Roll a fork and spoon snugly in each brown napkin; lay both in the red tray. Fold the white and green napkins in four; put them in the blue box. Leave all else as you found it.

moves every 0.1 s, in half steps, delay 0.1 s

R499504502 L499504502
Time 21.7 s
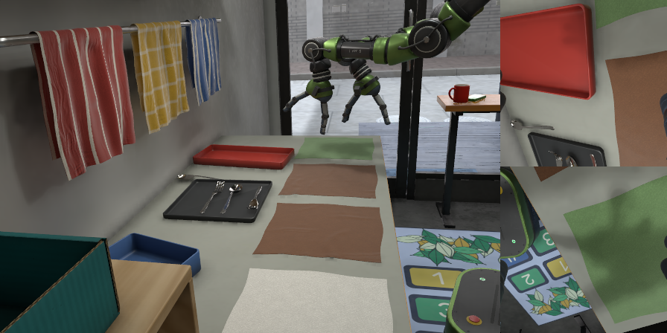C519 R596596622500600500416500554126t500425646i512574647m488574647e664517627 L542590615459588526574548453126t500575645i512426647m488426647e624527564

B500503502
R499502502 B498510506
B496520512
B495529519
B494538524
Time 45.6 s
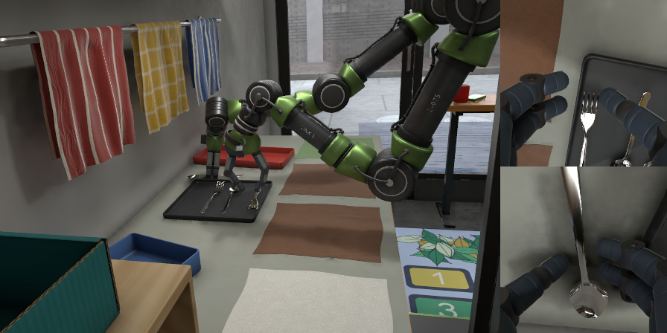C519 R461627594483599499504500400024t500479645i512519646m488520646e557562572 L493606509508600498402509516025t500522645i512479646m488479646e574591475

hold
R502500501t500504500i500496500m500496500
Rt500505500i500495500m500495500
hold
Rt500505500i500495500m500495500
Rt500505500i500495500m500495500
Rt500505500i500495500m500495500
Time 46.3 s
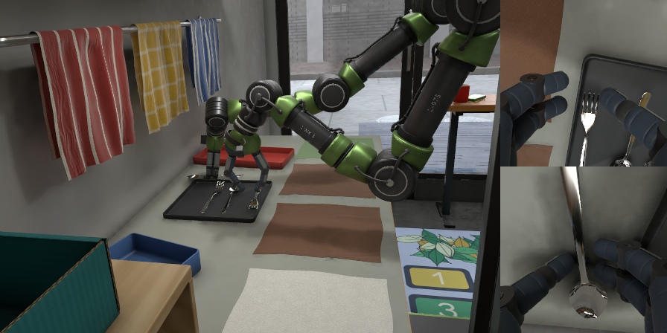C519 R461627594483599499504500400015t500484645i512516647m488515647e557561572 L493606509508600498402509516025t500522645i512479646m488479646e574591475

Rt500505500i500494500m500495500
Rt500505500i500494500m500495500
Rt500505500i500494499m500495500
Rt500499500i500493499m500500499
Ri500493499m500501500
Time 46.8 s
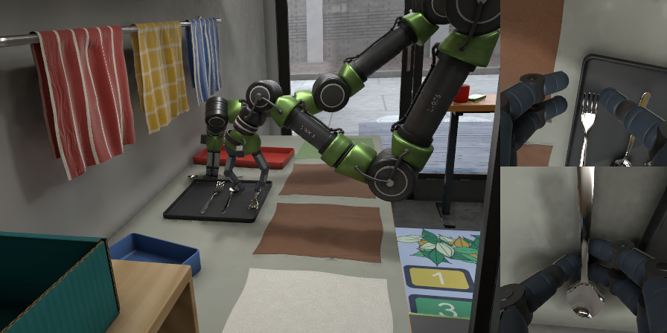C519 R461627594483599499504500400004t500490646i512513647m488509647e557561572 L493606509508600498402509516025t500522645i512479646m488479646e574591475

Rt500504499i500496499m500497499
Rt500509496i500497498m500494498
Rt500509497i500495497m500493498
hold
Ri500497499
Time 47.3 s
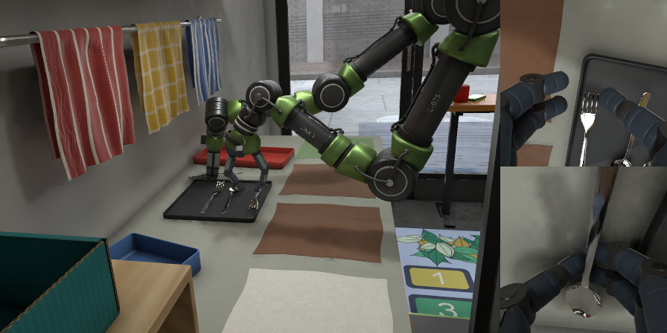C519 R461627594483599499504500400000t500495643i512508646m488506646e557561572 L493606509508600498402509516025t500522645i512479646m488479646e574591475

hold
Rt500501500i500499500m500498499 L502498500
Rt500500501i500500501m500499500
hold
hold
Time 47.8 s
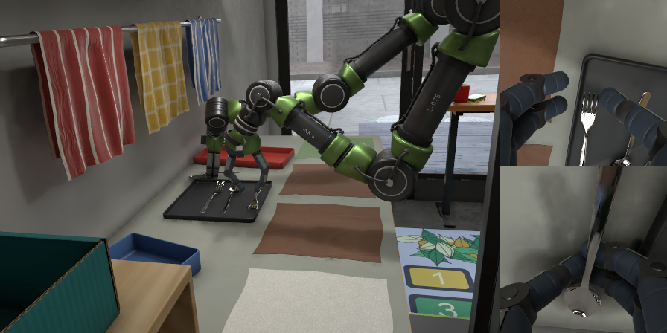C519 R461627594483599499504500400000t500496644i512506645m488505646e557562572 L493606509508600498402509516025t500522645i512479646m488479646e574591475

hold
Ri500499500m500498500
Rt500502499
hold
R502496500m500497499
R502492500
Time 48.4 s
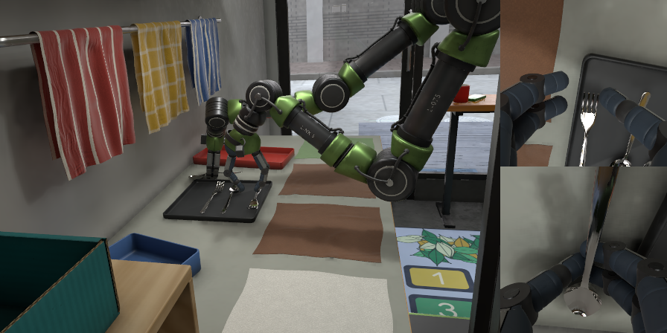C519 R461627594483599499504500400000t500495645i512506646m488505647e557562572 L493606509508600498402509516025t500522645i512479646m488479646e574591475

R502488500t500502499
R504486499m500498499
R504486499
R504484499
R502486500
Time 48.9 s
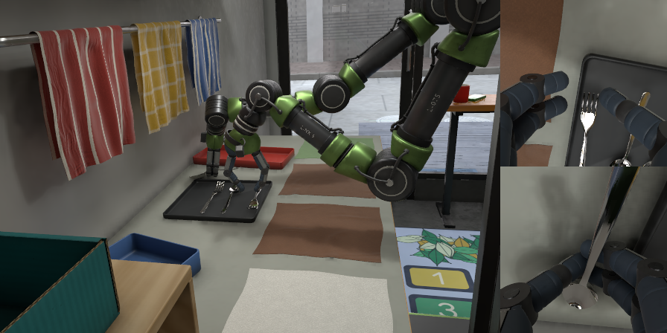C519 R461625594483599499505500400000t500496644i512506646m488505647e557562572 L493606509508600498402509516025t500522645i512479646m488479646e574591475

hold
hold
hold
hold
R504504499
R504510499
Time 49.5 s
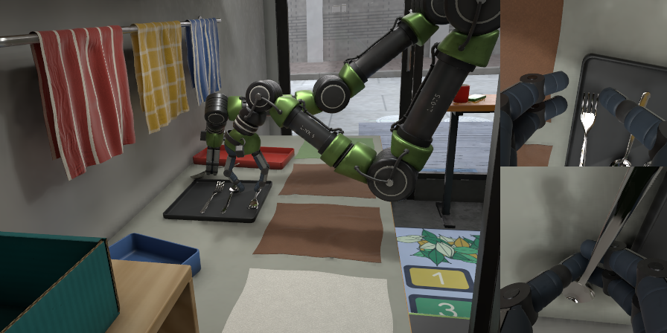C519 R461624594483599499504500400000t500496644i512506646m488505647e557562572 L493606509508600498402509516025t500522645i512479646m488479646e574591475

R504516499
R502516500t500501500
R502512500t500497501i500503500m500503500
Rt500489501i500510500m500510500
Rt500484501i500514500m500515500
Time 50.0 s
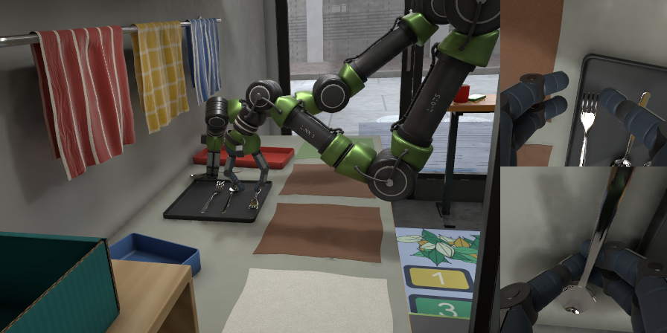C519 R461627594483599499504500400000t500495645i512506646m488505646e557562572 L493606509508600498402509516025t500522645i512479646m488479646e574591475

Rt500485500i500515501m500514500
Ri500513501
Rt500496500i500511501
hold
R502496500i500508502
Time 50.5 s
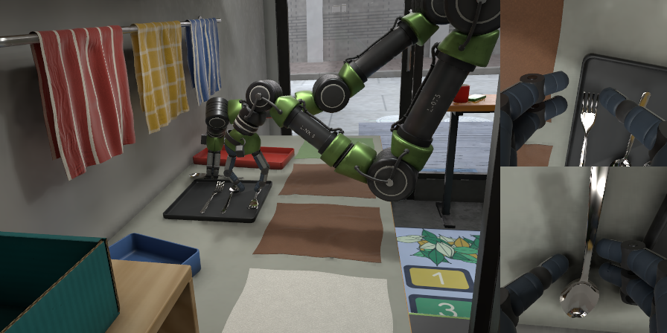C519 R461627594483599499504500400025t500478645i512520645m488520646e557562572 L493606509508600498402509516025t500522645i512479646m488479646e574591475

R502482500
R502466500
R502454500i500499501
R502450500i500495500
R504462499
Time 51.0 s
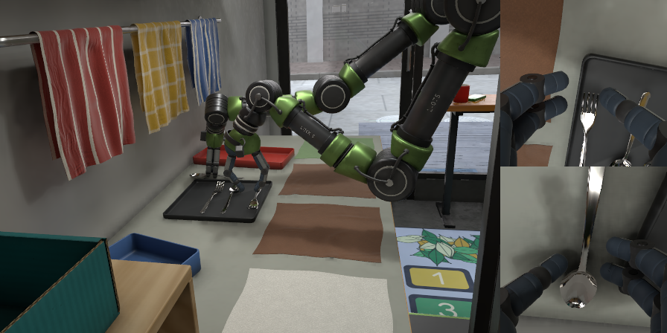C519 R461623594483599499504500400029t500478646i512527647m488521646e558562572 L493606509508600498402509516025t500522645i512479646m488479646e574591475

Ri500496499
hold
hold
Ri500499500
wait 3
Rt500492502i500508502m500508502
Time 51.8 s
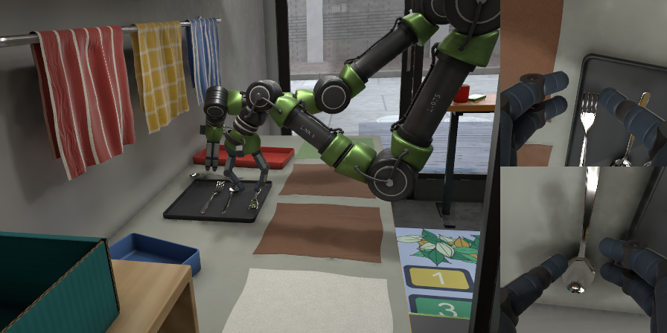C519 R461619594483599499504500400026t500478646i512521647m488521646e558563571 L493606509508600498402509516025t500522645i512479646m488479646e574591475

Rt500477505i500523505m500525505
Rt500458503i500542503m500540503
Rt500457498i500544498m500541499
Rm500530496
Rt500483495i500518495m500519495
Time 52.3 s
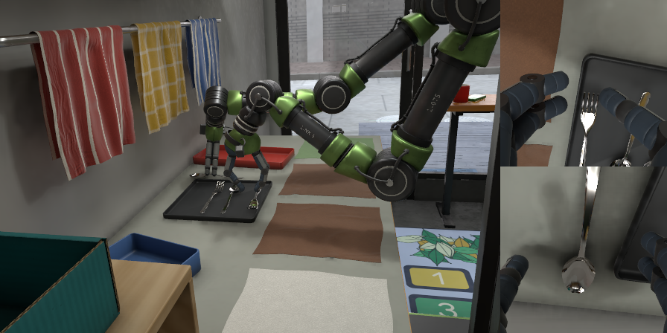C519 R461619594483599499504500400108t500437649i512562650m488561650e558563571 L493606509508600498402509516025t500522645i512479646m488479646e574591475

Rt500492498
Rm500505499
Rt500504500i500496500m500496500
R500500500500506498500t500512500i500488500m500487500
R498504500499514496500i500488500m500488500
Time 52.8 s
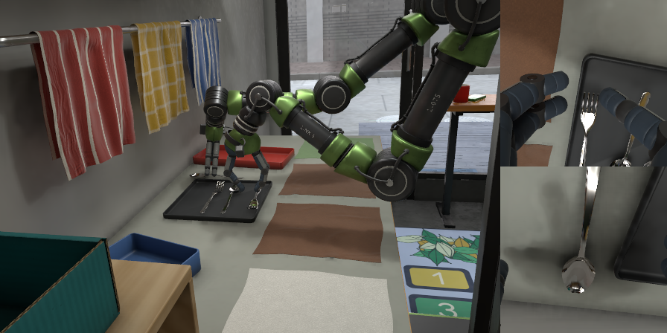C519 R461619594483599499504500400126t500427646i512571647m488571647e558563571 L493606509508600498402509516025t500522645i512479646m488479646e574591475

R494504499499518494500t500511499i500489499m500489499
R494504499499520494500t500511500i500489500m500489500
R496504499501520494500t500512500i500488500m500488500
R498504500500520492500t500512500i500488500m500488500
R496504501501518494500t500511499i500488498m500488497e447404500
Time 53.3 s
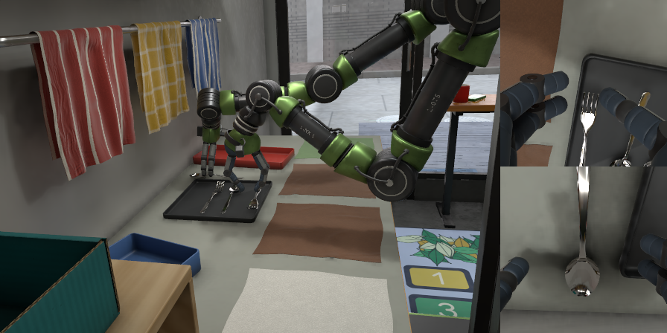C519 R459621594487599501491500400089t500446646i512552647m488552647e552554571 L493606509508600498402509516025t500522645i512479646m488479646e574591475

R500502500499514494500t500512494i500488493m500488493
Rt500512489i500487488m500487487
R506496501500504498500t500513485i500488486m500488486e478448501
Rt500511489i500489490m500489491e490474500
Rt500511493i500490494m500490495
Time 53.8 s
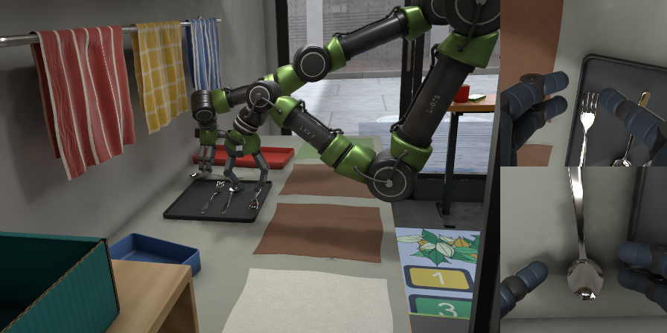C519 R458622594491600501484500401050t500465634i512532634m488532633e543539572 L493606509508600498402509516025t500522645i512479646m488479646e574591475

Rt500510498i500490499m500490499
Rt500511499i500493499m500494499
Rt500505500i500495500m500495500
Rt500505500i500495500m500495500
Rt500501499i500498499m500498499
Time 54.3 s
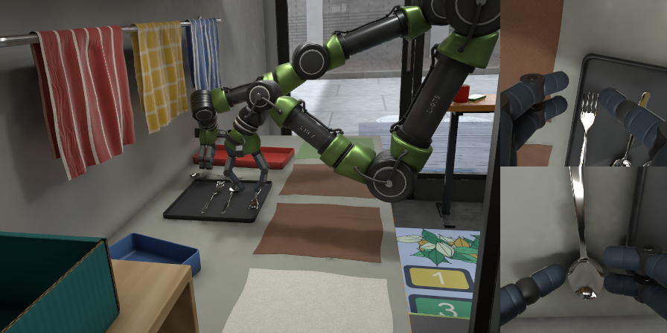C519 R458621594491600501484500401027t500478630i512522631m488522631e543537572 L493606509508600498402509516025t500522645i512479646m488479646e574592475

Rt500503500i500497500m500497500
Rt500502499i500499499m500499499
Rt500501500i500499500m500499500
Rt500502500i500499500m500499500
Rt500499500i500501500m500501500
Rt500502500i500499500m500499500
Rt500499500
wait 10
R508506498501500504500
R516514498502500508500t500502499i500499500m500499500
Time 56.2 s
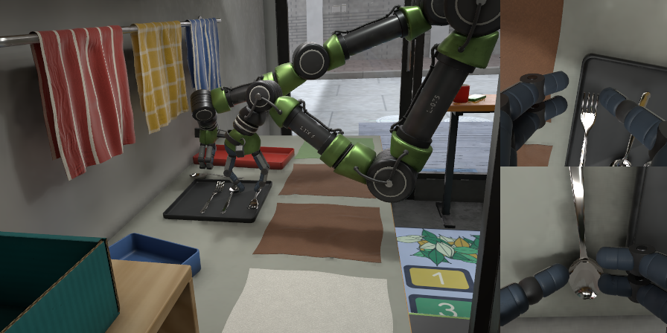C519 R458621594491600501484500401020t500480629i512518630m488518630e543537572 L493606509508600498402509516025t500522645i512479646m488479646e574592475

R522520497503500512500t500502501i500499501m500499501
R524522498503500512500t500502500i500499500m500499500
R518518500t500503498i500497499m500497499
R512516499t500501500i500499500m500499500
R506514501500500502500t500500501
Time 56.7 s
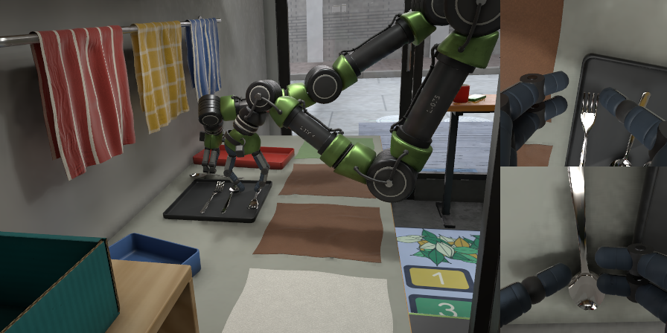C519 R461625594485599503484500401017t500483629i512517630m488517630e552555571 L493606509508600498402509516025t500522645i512479646m488479646e574592475

R504514499i500501501m500501501
R504514499
R504512499
hold
hold
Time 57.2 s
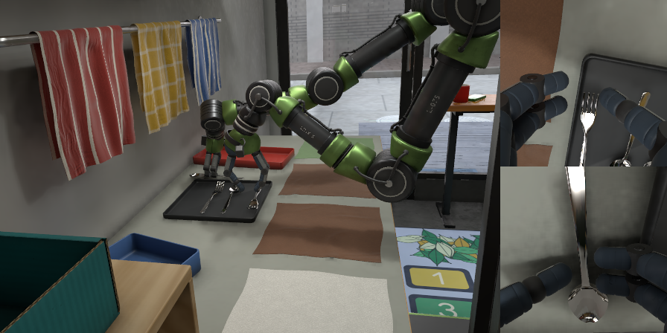C519 R461629594484599503484500401017t500483630i512516631m488516631e552556571 L493606509508600498402509516025t500522645i512479646m488479646e574592475

hold
hold
hold
R504498501
R504496501
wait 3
Rt500505500i500496500m500496500
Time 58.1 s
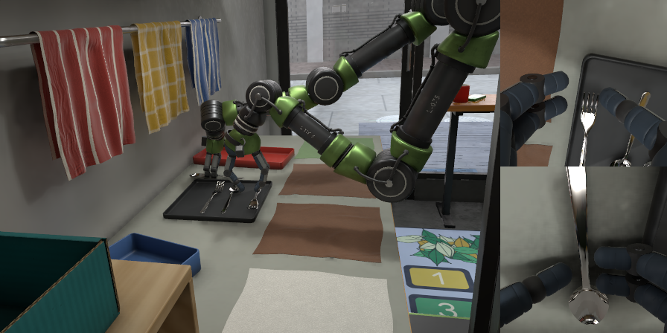C519 R461629594484599503484500401017t500483630i512516631m488516631e552556571 L493606509508600498402509516025t500522645i512479646m488479646e574592475

Ri500495500m500495500
Rt500506500i500495500m500495500
Rt500506500i500495500m500495500
Rt500506500i500495500m500495500
Rt500506500i500495500m500495500
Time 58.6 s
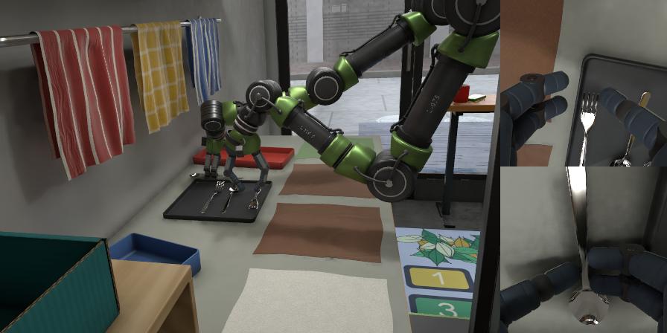C519 R461629594484599503484500401004t500490630i512511631m488511631e552556571 L493606509508600498402509516025t500522645i512479646m488479646e574592475

Rt500501500i500499500m500495500
Rt500502499i500499499m500499500
Rt500503497i500497498m500498498
Rt500504497
Rt500504498i500497499m500497498
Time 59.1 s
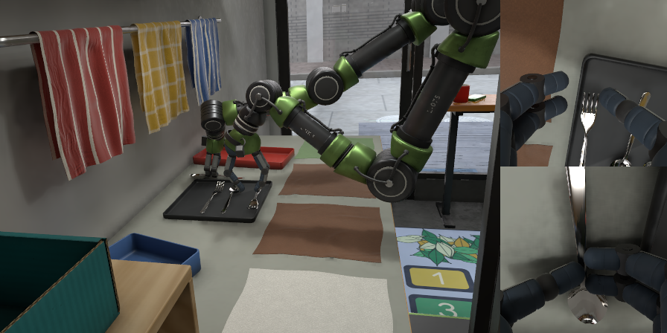C519 R461629594484599503484500401000t500493629i512509631m488508631e552556571 L493606509508600498402509516025t500522645i512479646m488479646e574591475

hold
Ri500497499
hold
hold
R504492499
R504484499
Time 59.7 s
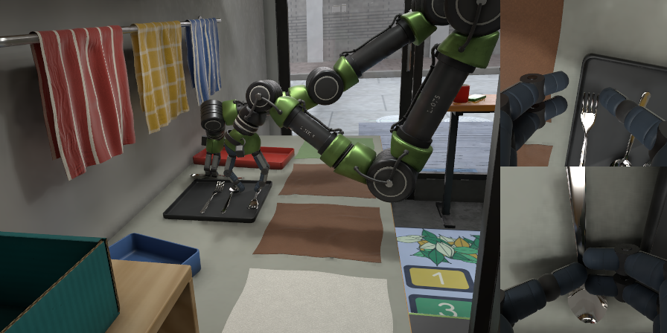C519 R461629594484599503483500401000t500494629i512508631m488508631e552556571 L493606509508600498402509516025t500522645i512479646m488479646e574591475

R504478501
R506474501
R506474501
R506474499
R504480499
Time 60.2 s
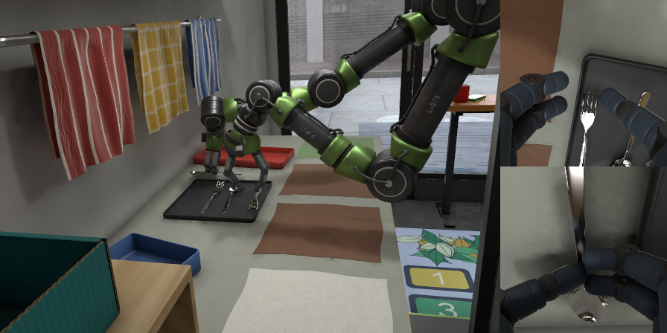C519 R462625594484599503484500401000t500494629i512508631m488507630e554558571 L493606509508600498402509516025t500522645i512479646m488479646e574592475

hold
hold
hold
hold
Lt500508503i500492503m500492503
Lt500525505i500475505m500475505
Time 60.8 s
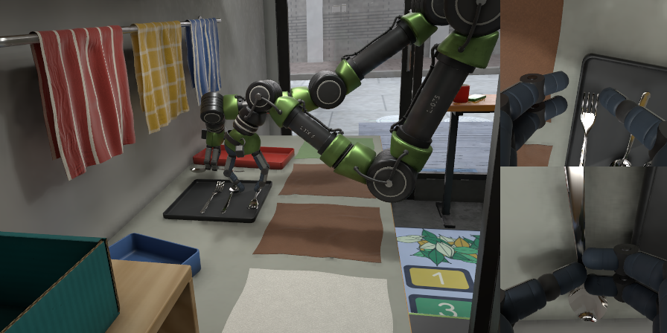C519 R462623594484599503484500401000t500494629i512508631m488507630e554559571 L493606509508600498402509516026t500522646i512479646m488479646e574592475

Lt500540503i500460503m500460503
Lt500541498i500459498m500459498
Lt500532495i500470496m500470496
Li500481496m500481496
Lt500509498
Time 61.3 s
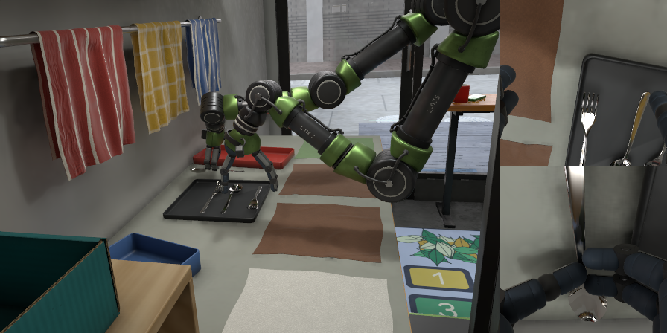C519 R462623594484599503484500401000t500494629i512508631m488507630e554559571 L493606509508600498402509516120t500570647i512433648m488433648e574592475

hold
R504496499 Lt500496499i500503499m500503499
R512488497500494500500 Lt500488500i500512500m500512500
R522478497500490500500
R530472495500486500500 L500498502t500489499i500510499m500510499
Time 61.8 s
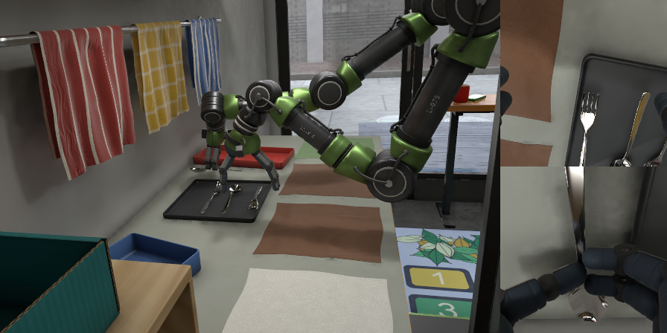C519 R463622593484599503485500401000t500494629i512508631m488507630e555559571 L493606509508600498402509516116t500568646i512434647m488434647e574592475

R532468495500484502500 Lt500489499i500510499m500510499
R532468495500484500500 Lt500489500i500511500m500511500
R534470494500482500500 L499500502t500487500i500512500m500512500
R547478491500476500500 L496504509t500487498i500512499m500512499
R563488487500468500500 L495506515t500488494i500512495m500512495
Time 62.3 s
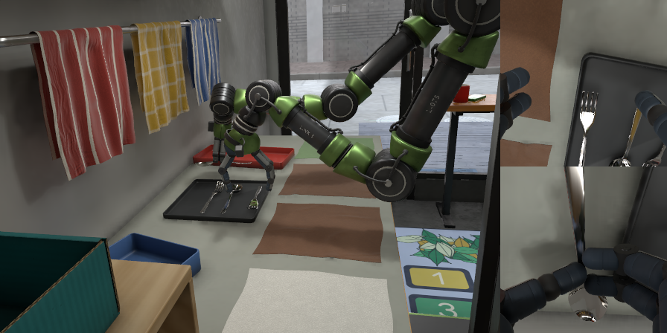C519 R468617592484599501495500400000t500494629i512508631m488507630e563569570 L493606509508600498402509516088t500553645i512448647m488448647e574591475

R574492484500462500500 L494508520t500487488i500512490m500512490
R578494484500458500500 L492508520t500487486i500513485m500513485
R580496483500458500500 L492508520t500488489i500511488m500511488
R580496481500458500500 L491508521t500489494i500510493m500510493
R580496481500458500500 L491508523t500490498i500510498m500510498
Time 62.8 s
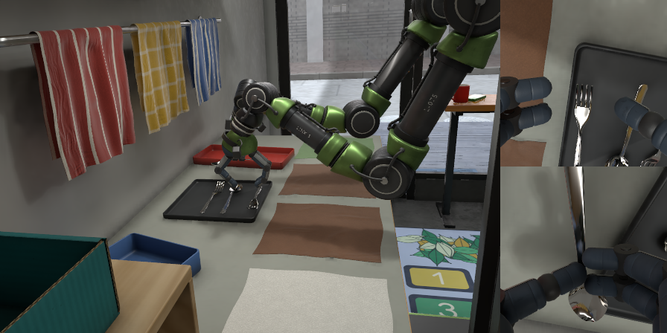C519 R484615589484599497524501403000t500494629i512508631m488507630e578582570 L491608513509600498402509516044t500531630i512469632m488469632e572591477

R578496482500458500500 L491508523t500489500i500513500m500513500
R580496483500458498500 L493508522t500496498i500503499m500503499
R580496483500458498500 L492508520t500498500i500503500m500503500
R580496483500458498500 L491508521t500497499i500502499m500502499
R580496481498458500500 L489508523t500491497i500508498m500508498
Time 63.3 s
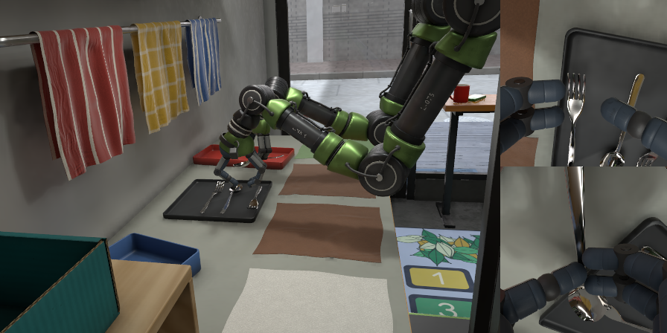C519 R500614585486599492552500415000t500494629i512508631m488507630e595591570 L489610518509600498402509516026t500522629i512479631m488479631e571589479

R580502481500458500500 L487512534504500501500t500499500i500501500m500501500
R584510480500458500500 L484516545509502502500t500495497i500505498m500505498
R586516480501458498500 L482520554511504504500t500502502i500500501m500500501
R588518479501456498500 L478518556512504505500
R588518479501456498500 L479518558514502505500
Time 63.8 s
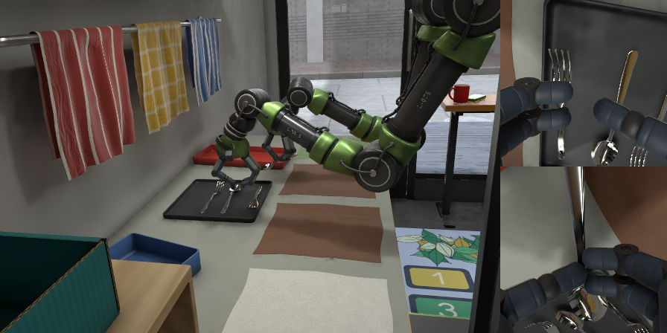C519 R517616581489599489575500434000t500494629i512508631m488507630e613596569 L485613526508600502402507518015t500516628i512484630m488484630e568588482

R588518479502458500500 L478520556514502505500
R588518479502458500500 L479520558514502505500
R588518479502458500500 L479520558514504505500
R588518479501458498500 L479518558514504505500
R583520478501460498500 L480518554514502505500
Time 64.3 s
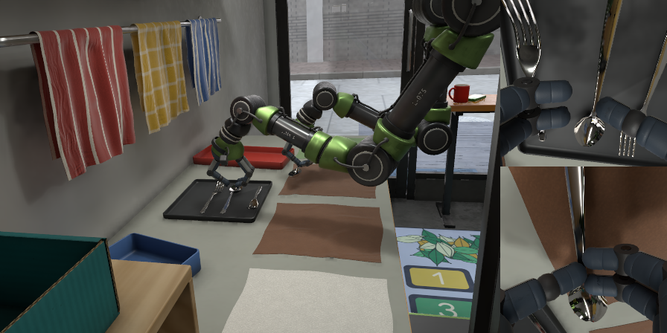C519 R533620577493599488591501458000t500494629i512508631m488507630e632598568 L481617538505599510402503520017t500518629i512483630m488483630e566586485

R560518484500470498500 L486512538
R535518490
R516518496
R508518498 L500500500
R506518499
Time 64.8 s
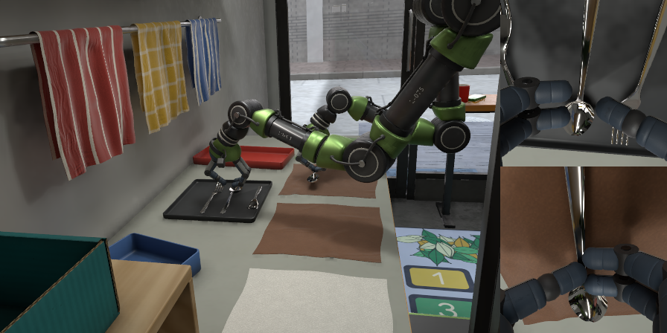C519 R544624574497599487597500476000t500494629i512508631m488507630e644597566 L478620545503599515402500521017t500518629i512483630m488483630e564584487

R506516499
R506512499
hold
hold
hold
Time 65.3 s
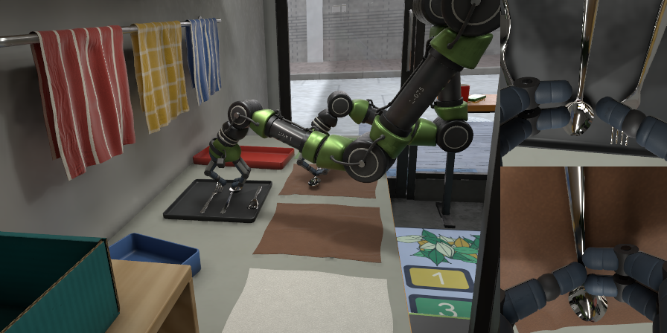C519 R545627574497599487597500476000t500494629i512508631m488507630e646597566 L478620545503599515402500521017t500518629i512483630m488483630e564584487

hold
hold
R500498498
hold
R500500498 L500498498
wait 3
L502508501
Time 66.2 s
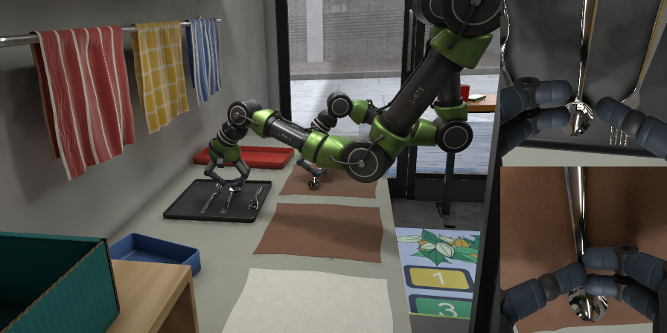C519 R545627574497599487597500476000t500494629i512508631m488507630e646597566 L478620545503599515402500521017t500518629i512483630m488483630e564584487

R501500498 L503516503
R501502498 L503522505
Rt500503498 L503522505
R500502500t500500499i500500499m500501499 L503522503
Rt500493500i500505499m500506500 L502522501
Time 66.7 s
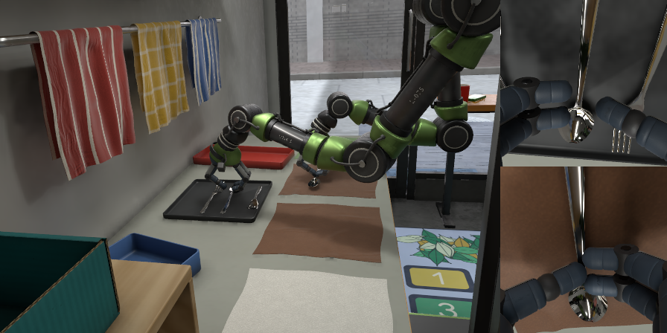C519 R545628574497599487597500476000t500494629i512508631m488507630e646597566 L478624546503599515402500521017t500518629i512483630m488483630e564584487

Rt500489500i500509499m500509500 L502520501
R502498500t500489501i500509500m500509501 L502518500
Ri500506501 L502512500
hold
hold
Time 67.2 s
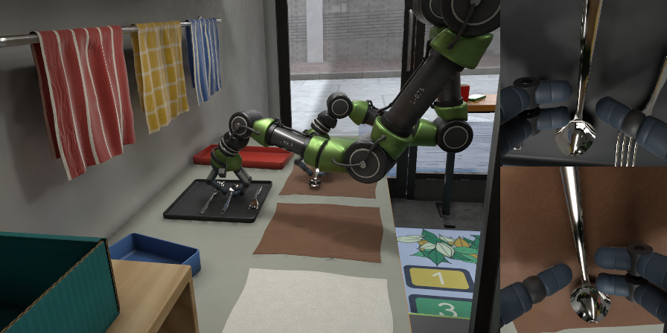C519 R545628574497599487597500476017t500482630i512517630m488516631e646597566 L478628546503599515402500521017t500518629i512483630m488483630e565585487

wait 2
Lt500496500i500504500m500504500
R500488498 Lt500495500i500505500m500505500
R498476499 Li500505500m500505500
R492468500 Lt500495500i500505500m500505500
R486468501 Lt500495500i500505500m500505500
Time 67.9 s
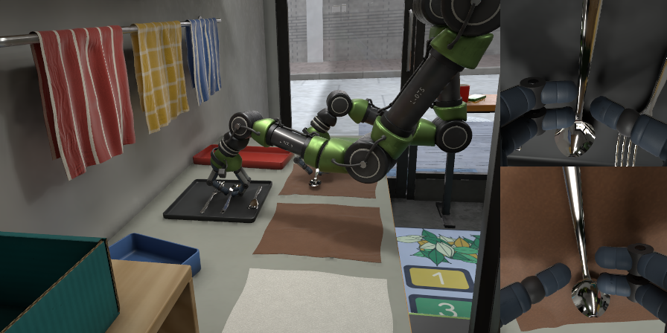C519 R544626574497599487597500476018t500482630i512517631m488517631e645597566 L478628546503599515402500521008t500513629i512488631m488488631e565585487

R482470502 Li500505500m500505500
R482468500 Lt500495500i500505500m500505500
R482468500 Lt500496500i500505500m500505500
R482470500 Lt500499499i500501499m500501499
R488478501 Lt500498498i500501498m500501498
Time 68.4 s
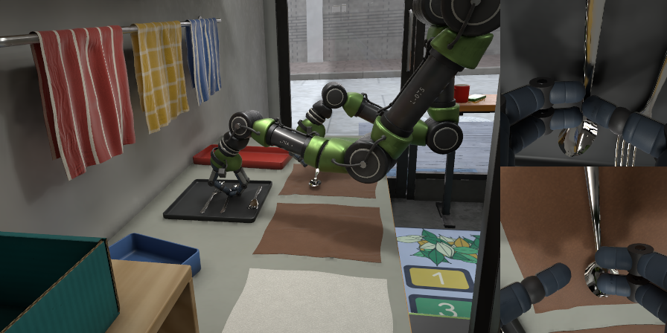C519 R541619574497599487597500476018t500482630i512517631m488517631e639598567 L478627546503599515402500521000t500507629i512493631m488493632e565585487

R494488499 Li500501498
Lt500496499i500503499m500503499
Lt500497499
Lm500504499
hold
L501496498
L503490497
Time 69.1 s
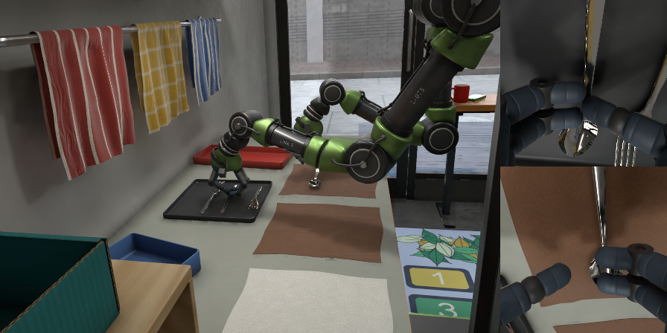C519 R539617574497599487597500476018t500482630i512517631m488517631e636598567 L478627546503599515402500521000t500507629i512493631m488493631e565585487

L503482497
L502476500
L502474500
L502474500
L501478498
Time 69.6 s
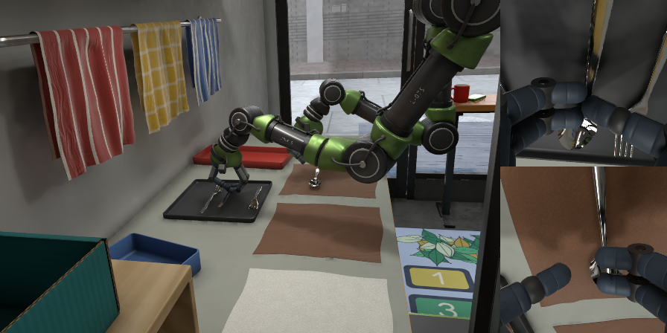C519 R539617574497599487597500476018t500482630i512517631m488517631e636598567 L478624546503599515402500521000t500507629i512494631m488493631e565585487

L501486498
hold
hold
hold
R480484494 L519474467
R458472489 L538454435
